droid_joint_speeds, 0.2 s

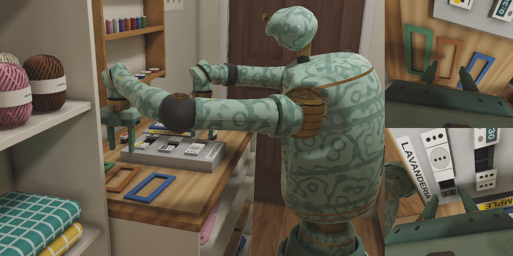R joints 102 14 -79 105 134 -125 -135, 440 -6 87, 0 0 -100, 100 0 0, 53. L joints 109 35 -85 73 133 -122 -9, 619 239 107, 0 0 -100, -100 0 0, 53. Torso joints 214. Base. Camera 73 1246 532, 29 -91 -31, -95 -30 0

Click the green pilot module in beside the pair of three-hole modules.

[0.15, 0.02, 0.05, -0.02, 0.20, -0.01, 0.00, 0.52, 0.00, 0.00, 0.00, 0.00, 0.00, 0.00, 0.00, 0.52, 0.000, 0.000, 0.000, 0.00]
